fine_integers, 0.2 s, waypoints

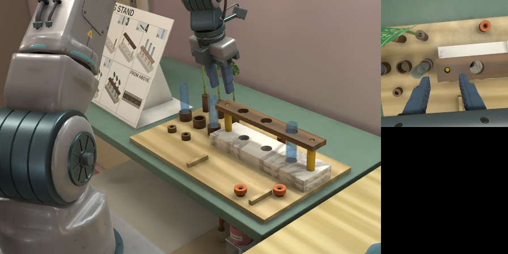R 610 275 162, 21 0 -98, -2 -100 -1, 41. Camera -136 -553 624, 55 70 -45, 77 -64 -7
60967,27474,16169,-31198,263,-3280,4079

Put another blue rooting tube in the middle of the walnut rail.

61174,33211,15753,-31167,252,-3290,4079
